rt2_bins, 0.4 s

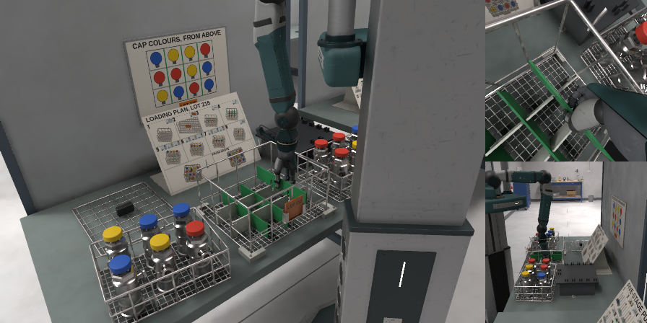R 149 318 827, -47 38 -80, 63 -49 -60, 0, tips 20 60 115, 23 70 97, 5 71 103. Base. Camera -835 268 1443, 87 14 -46, 13 -99 -6

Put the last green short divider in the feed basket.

0 128 128 121 128 128 128 255 128 128 128 128 128 128 128 128 128 128 128 128
